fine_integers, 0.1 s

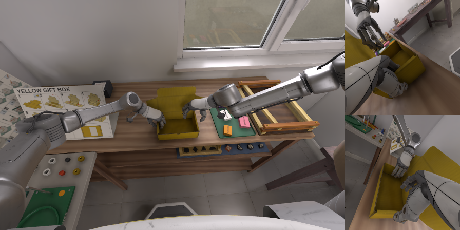R 572 -153 115, 4 6 -100, 40 92 7, 72, tips 11 7 134, 25 95 136, 6 95 136, -11 96 131. L 593 47 25, 1 -7 -100, 11 99 -6, 3, tips 18 -45 132, 25 -65 135, 6 -64 134, -11 -62 130. Base. Camera 132 -7 702, 62 -5 -78, -8 -100 0
57171,-15281,11504,6315,30449,1058,7154,1147,724,13410,2482,9513,13598,622,9484,13562,-1136,9555,13111,59316,4687,2472,1746,31245,-1013,327,1785,-4501,13174,2546,-6526,13516,647,-6369,13425,-1091,-6230,13035,0,0,0

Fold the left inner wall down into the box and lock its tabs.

55916,-13650,11715,8674,29821,1024,8617,1047,-76,13410,2480,10215,13543,674,10224,13557,-1136,10355,13112,59329,4722,2380,1743,31239,-991,0,1379,-7085,11810,2276,-4856,12814,597,-5405,12984,-1090,-5864,12907,0,-3,2
